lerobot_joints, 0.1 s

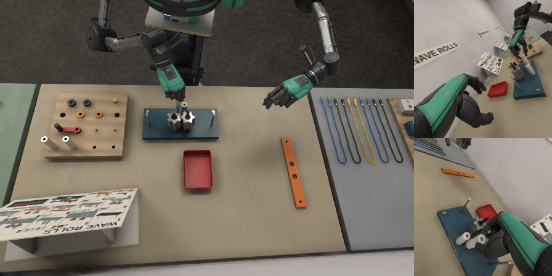R joints 35 17 -49 123 24 -88 23, 394 57 146, 7 4 -100, 76 64 8, 8, tips 16 30 124, 16 62 125, 7 45 63, -10 43 56, -22 42 51. L joints 128 111 -125 103 140 -58 -73, 402 400 215, 32 -38 -87, -55 67 -50, 53, tips 15 -13 124, 24 -81 126, 7 -80 126, -10 -40 66, -22 -39 60. Torso joints 321. Base. Camera 891 160 924, -41 3 -91, -13 99 9
{"right_j1.pos": 34.7, "right_j2.pos": 16.7, "right_j3.pos": -48.7, "right_j4.pos": 123.1, "right_j5.pos": 24.0, "right_j6.pos": -88.0, "right_j7.pos": 22.7, "right_grip.pos": 9, "right_thumb_x.pos": 16.1, "right_thumb_y.pos": 30.2, "right_thumb_z.pos": 124.3, "right_index_x.pos": 16.1, "right_index_y.pos": 62.5, "right_index_z.pos": 125.5, "right_middle_x.pos": 6.6, "right_middle_y.pos": 44.8, "right_middle_z.pos": 62.7, "right_ring_x.pos": -9.9, "right_ring_y.pos": 42.8, "right_ring_z.pos": 56.2, "right_little_x.pos": -21.8, "right_little_y.pos": 41.6, "right_little_z.pos": 50.9, "left_j1.pos": 127.8, "left_j2.pos": 110.6, "left_j3.pos": -124.7, "left_j4.pos": 103.3, "left_j5.pos": 139.9, "left_j6.pos": -58.0, "left_j7.pos": -73.5, "left_grip.pos": 55, "left_thumb_x.pos": 14.8, "left_thumb_y.pos": -12.8, "left_thumb_z.pos": 124.3, "left_index_x.pos": 24.0, "left_index_y.pos": -80.7, "left_index_z.pos": 125.6, "left_middle_x.pos": 6.8, "left_middle_y.pos": -80.4, "left_middle_z.pos": 125.6, "left_ring_x.pos": -10.0, "left_ring_y.pos": -40.0, "left_ring_z.pos": 65.8, "left_little_x.pos": -21.6, "left_little_y.pos": -39.3, "left_little_z.pos": 59.6, "t1.pos": 320.7, "forward.pos": 0.0, "left.pos": 0.0, "turn_left.pos": 0.0}

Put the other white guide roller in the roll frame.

{"right_j1.pos": 33.7, "right_j2.pos": 17.2, "right_j3.pos": -49.2, "right_j4.pos": 122.7, "right_j5.pos": 23.3, "right_j6.pos": -86.6, "right_j7.pos": 22.5, "right_grip.pos": 0, "right_thumb_x.pos": 18.1, "right_thumb_y.pos": 47.3, "right_thumb_z.pos": 119.2, "right_index_x.pos": 18.4, "right_index_y.pos": 46.2, "right_index_z.pos": 120.2, "right_middle_x.pos": 6.6, "right_middle_y.pos": 45.0, "right_middle_z.pos": 63.4, "right_ring_x.pos": -10.1, "right_ring_y.pos": 42.7, "right_ring_z.pos": 56.0, "right_little_x.pos": -21.4, "right_little_y.pos": 41.2, "right_little_z.pos": 51.4, "left_j1.pos": 127.8, "left_j2.pos": 110.7, "left_j3.pos": -124.7, "left_j4.pos": 103.4, "left_j5.pos": 139.9, "left_j6.pos": -58.0, "left_j7.pos": -73.5, "left_grip.pos": 55, "left_thumb_x.pos": 14.6, "left_thumb_y.pos": -12.9, "left_thumb_z.pos": 124.3, "left_index_x.pos": 23.9, "left_index_y.pos": -80.7, "left_index_z.pos": 125.6, "left_middle_x.pos": 6.8, "left_middle_y.pos": -80.5, "left_middle_z.pos": 125.5, "left_ring_x.pos": -10.0, "left_ring_y.pos": -40.1, "left_ring_z.pos": 65.9, "left_little_x.pos": -21.5, "left_little_y.pos": -38.7, "left_little_z.pos": 59.9, "t1.pos": 320.7, "forward.pos": -0.1, "left.pos": -0.1, "turn_left.pos": 0.0}
